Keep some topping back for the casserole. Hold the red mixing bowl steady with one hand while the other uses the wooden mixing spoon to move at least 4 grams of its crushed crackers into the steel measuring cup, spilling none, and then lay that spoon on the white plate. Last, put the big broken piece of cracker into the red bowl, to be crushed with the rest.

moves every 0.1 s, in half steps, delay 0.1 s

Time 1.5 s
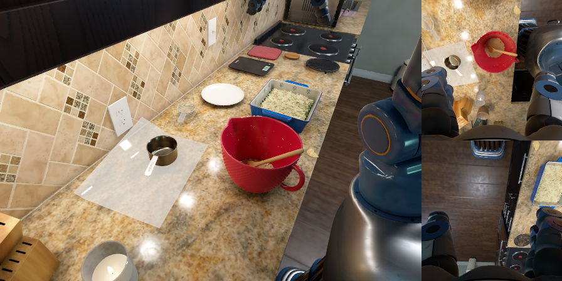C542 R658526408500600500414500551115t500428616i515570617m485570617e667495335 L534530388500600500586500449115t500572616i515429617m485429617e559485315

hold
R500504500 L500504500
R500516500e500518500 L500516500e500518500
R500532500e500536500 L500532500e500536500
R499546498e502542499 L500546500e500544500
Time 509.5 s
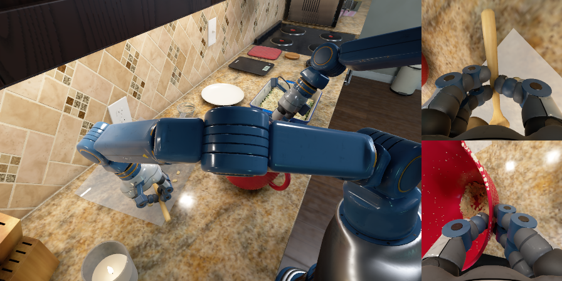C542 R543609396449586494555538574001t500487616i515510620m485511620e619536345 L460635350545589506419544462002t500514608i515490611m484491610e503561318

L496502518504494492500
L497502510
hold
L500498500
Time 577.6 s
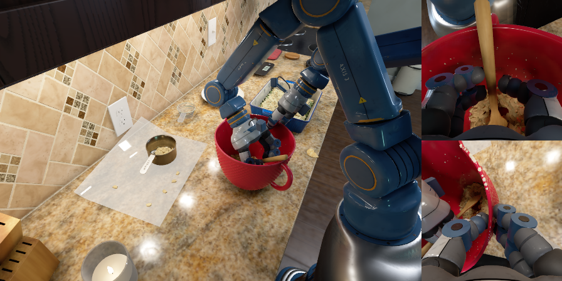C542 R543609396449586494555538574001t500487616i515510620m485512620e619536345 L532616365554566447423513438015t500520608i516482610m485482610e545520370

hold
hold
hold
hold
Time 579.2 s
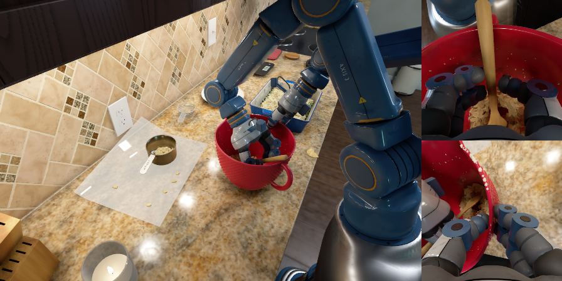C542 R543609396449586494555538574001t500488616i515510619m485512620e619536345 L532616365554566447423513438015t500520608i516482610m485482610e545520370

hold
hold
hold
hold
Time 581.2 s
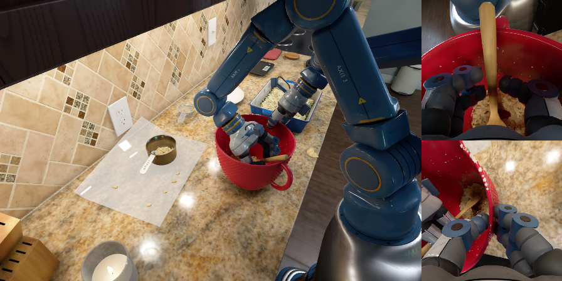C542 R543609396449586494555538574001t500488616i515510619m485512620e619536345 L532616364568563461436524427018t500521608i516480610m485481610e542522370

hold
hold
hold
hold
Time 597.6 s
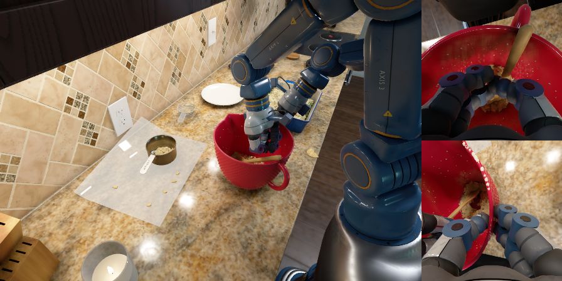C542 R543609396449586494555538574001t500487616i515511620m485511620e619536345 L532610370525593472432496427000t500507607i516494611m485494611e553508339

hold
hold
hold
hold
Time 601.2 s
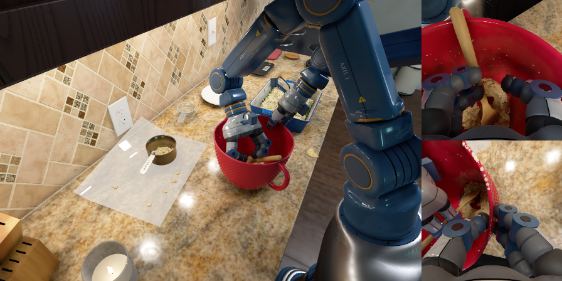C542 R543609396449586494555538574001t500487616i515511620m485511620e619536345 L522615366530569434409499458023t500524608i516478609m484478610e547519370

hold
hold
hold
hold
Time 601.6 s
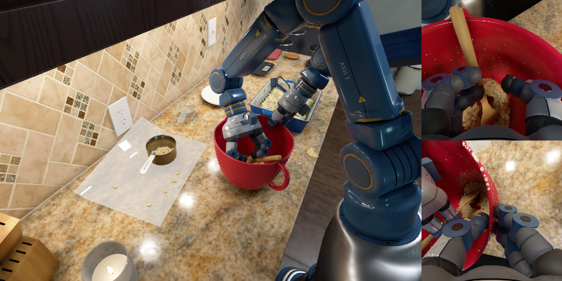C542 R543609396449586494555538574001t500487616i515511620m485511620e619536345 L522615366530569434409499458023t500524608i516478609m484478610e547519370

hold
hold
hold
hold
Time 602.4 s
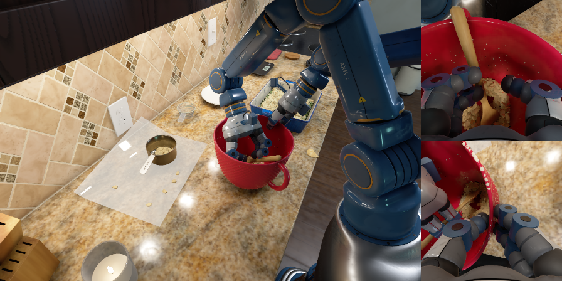C542 R543609396449586494555538574001t500487616i515511620m485511620e619536345 L522615366530570435409499458023t500524608i516478609m484478610e547519370

hold
hold
hold
hold
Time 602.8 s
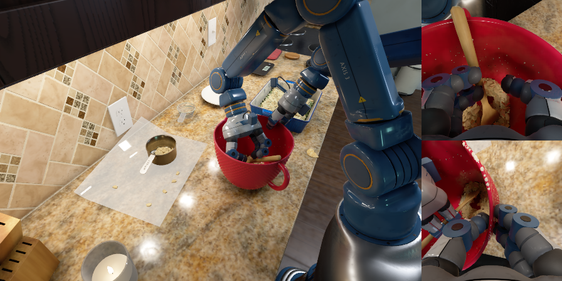C542 R543609396449586494555538574001t500487616i515511620m485511620e619536345 L522615366530570435409499458023t500524608i516478609m484478610e547519370

hold
hold
hold
hold
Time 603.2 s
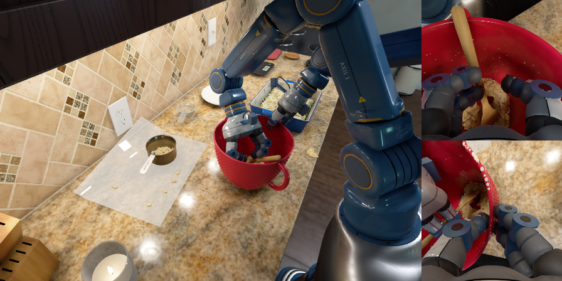C542 R543609396449586494555538574001t500487616i515511620m485511620e619536345 L522615366530570435409499458023t500524608i516478609m484478610e547519370

hold
hold
hold
hold
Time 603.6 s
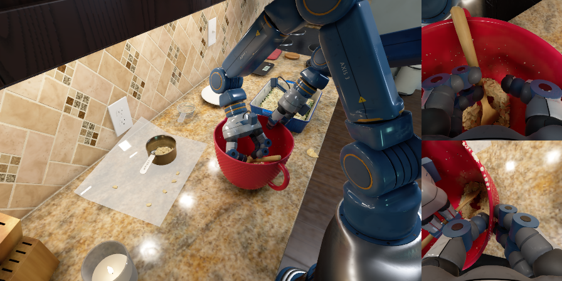C542 R543609396449586494555538574001t500487616i515511620m485511620e619536345 L522615366530570435409499458023t500524608i516478609m484478610e547519370

hold
hold
hold
hold
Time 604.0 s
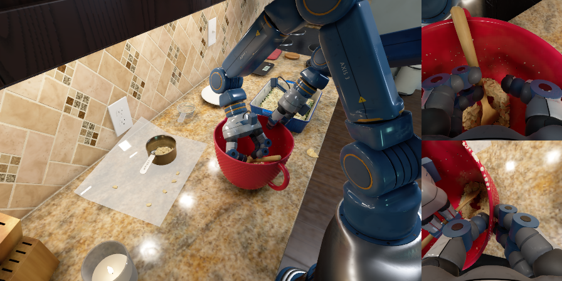C542 R543609396449586494555538574001t500487616i515511620m485511620e619536345 L522615366530570435409499458023t500524608i516478609m484478610e547519370

hold
hold
hold
hold
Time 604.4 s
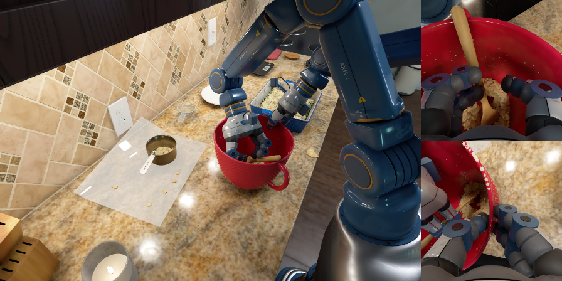C542 R543609396449586494555538574001t500487616i515511620m485511620e619536345 L522615366530570435409499458023t500524608i516478609m484478610e547519370

hold
hold
hold
hold
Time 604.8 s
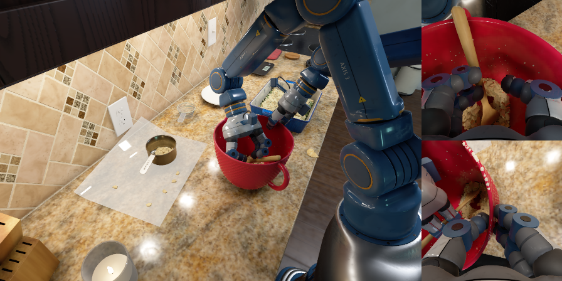C542 R543609396449586494555538574001t500487616i515511620m485511620e619536345 L522615366530570435409499458023t500524608i516478609m484478610e547519370

hold
hold
hold
hold
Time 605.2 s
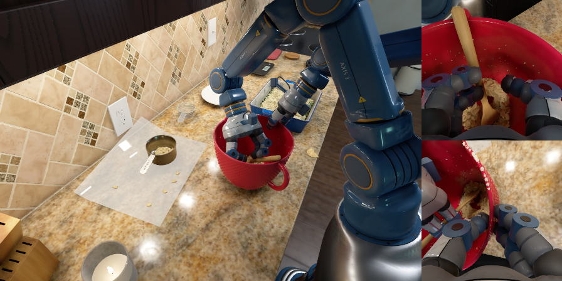C542 R543609396449586494555538574001t500487616i515511620m485511620e619536345 L522615366530570435409499458023t500524608i516478609m484478610e547519370

hold
hold
hold
hold
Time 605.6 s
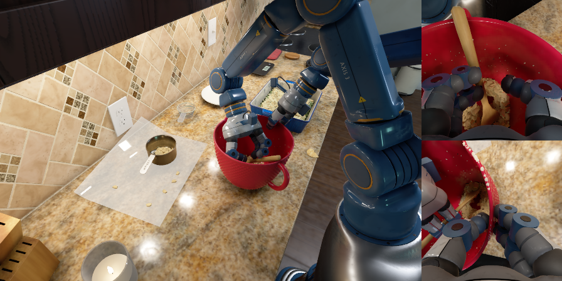C542 R543609396449586494555538574001t500487616i515511620m485511620e619536345 L522615366530570435409499458023t500524608i516478609m484478610e547519370

hold
hold
hold
hold
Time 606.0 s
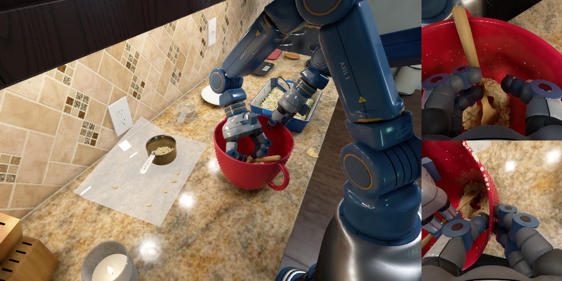C542 R543609396449586494555538574001t500487616i515511620m485511620e619536345 L522615366530570435409499458023t500524608i516478609m484478610e547519370

hold
hold
hold
hold
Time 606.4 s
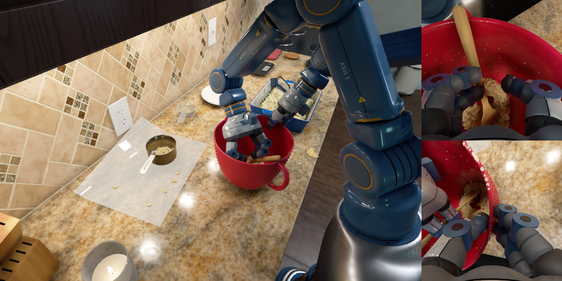C542 R543609396449586494555538574001t500487616i515511620m485511620e619536345 L522615366530570435409499458023t500524608i516478609m484478610e547519370

hold
hold
hold
hold
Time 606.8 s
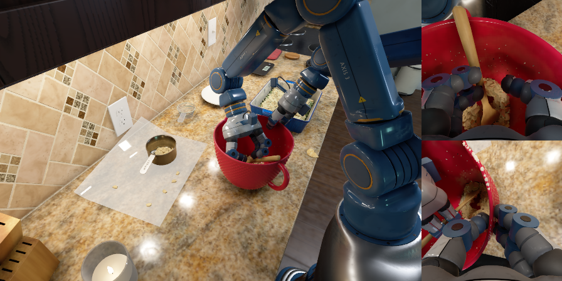C542 R543609396449586494555538574001t500487616i515511620m485511620e619536345 L522615366530570435409499458023t500524608i516478609m484478610e547519370

hold
hold
hold
hold
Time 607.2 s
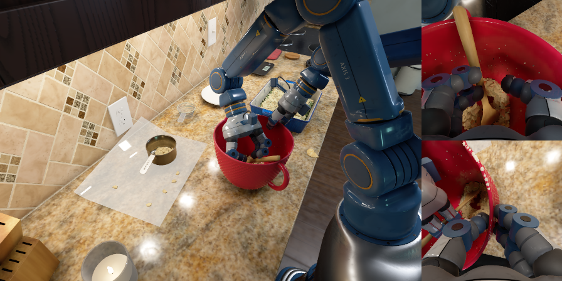C542 R543609396449586494555538574001t500487616i515511620m485511620e619536345 L522615366530570435409499458023t500524608i516478609m484478610e547519370

hold
hold
hold
hold
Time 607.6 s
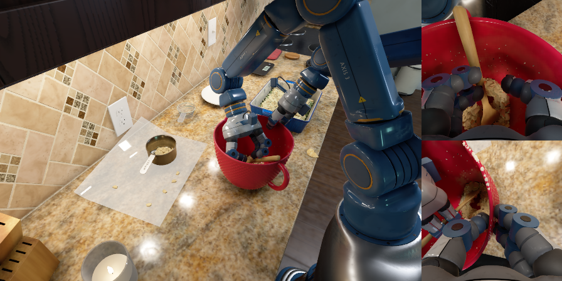C542 R543609396449586494555538574001t500487616i515511620m485511620e619536345 L522615366530570435409499458023t500524608i516478609m484478610e547519370

hold
hold
hold
hold
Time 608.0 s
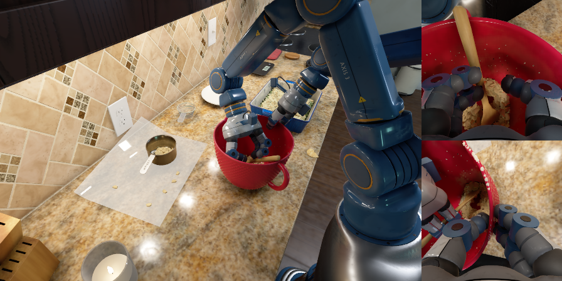C542 R543609396449586494555538574001t500487616i515511620m485511620e619536345 L522615366530570435409499458023t500524608i516478609m484478610e547519370

hold
hold
hold
hold
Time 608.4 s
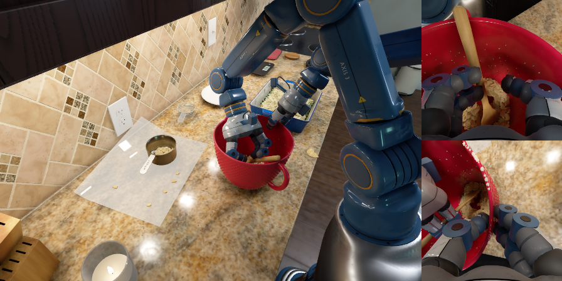C542 R543609396449586494555538574001t500487616i515511620m485511620e619536345 L522615366530570435409499458023t500524608i516478609m484478610e547519370

hold
hold
hold
hold
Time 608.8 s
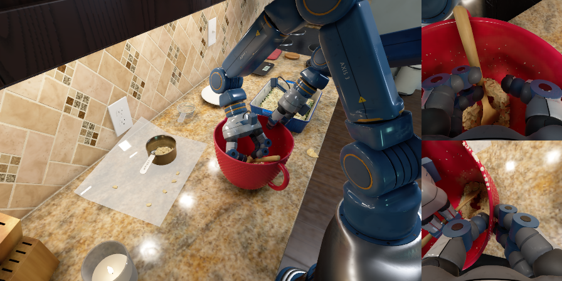C542 R543609396449586494555538574001t500487616i515511620m485511620e619536345 L522615366530570435409499458023t500524608i516478609m484478610e547519370

hold
hold
hold
hold
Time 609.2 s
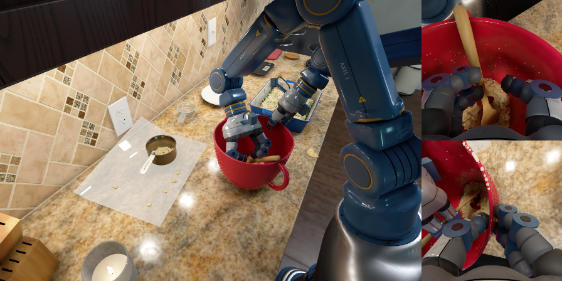C542 R543609396449586494555538574001t500487616i515511620m485511620e619536345 L522615366530570435409499458023t500524608i516478609m484478610e547519370

hold
hold
hold
hold
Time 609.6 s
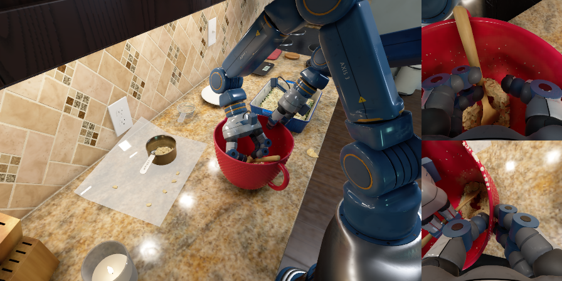C542 R543609396449586494555538574001t500487616i515511620m485511620e619536345 L522615366530570435409499458023t500524608i516478609m484478610e547519370

hold
hold
hold
L498496504t500498500i500501500m500502500
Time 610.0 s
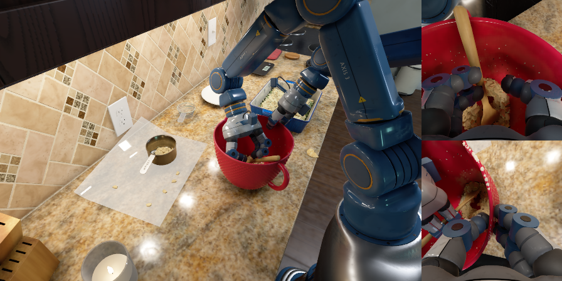C542 R543609396449586494555538574001t500487616i515511620m485511620e619536345 L522615366530570435409499458023t500524608i516478609m484478610e547519370

L498492507t500499499m500501499
L501494507504492495500t500499500m500501500
L505498504507482489500
L506498501509474488500
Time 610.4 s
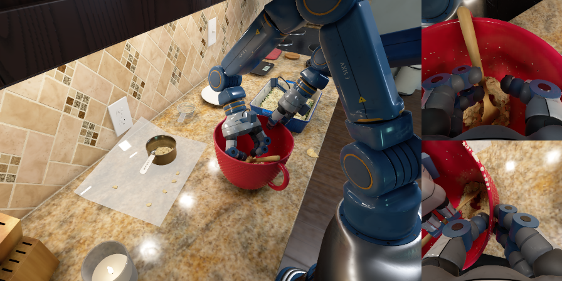C542 R543609396449586494555538574001t500487616i515511620m485511620e619536345 L522614368532570436410501456021t500523607i516479609m484479609e547519370

L507498502510470487500
L508498501511470484500
L508500501509472485500
L512508496509478488500
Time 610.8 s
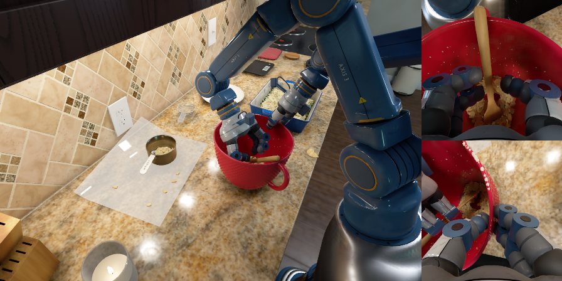C542 R543609396449586494555538574001t500487616i515511620m485511620e619536345 L524614368552570450422513438021t500523608i516479609m484479609e544521370

L515516491509484488500
L516516488507488489500
L513514490505492494500
L508508494
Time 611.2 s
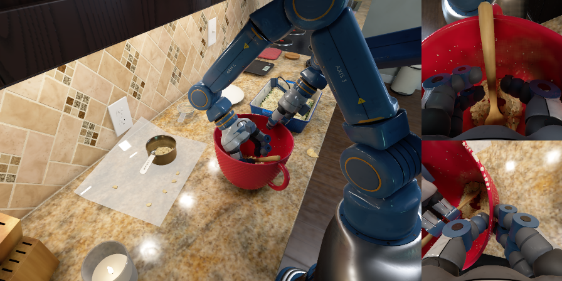C542 R543609396449586494555538574001t500487616i515511620m485511620e619536345 L526616366564567462433524430021t500523608i516479609m484479609e541523370

hold
L500500500500500500500
L500500500
hold
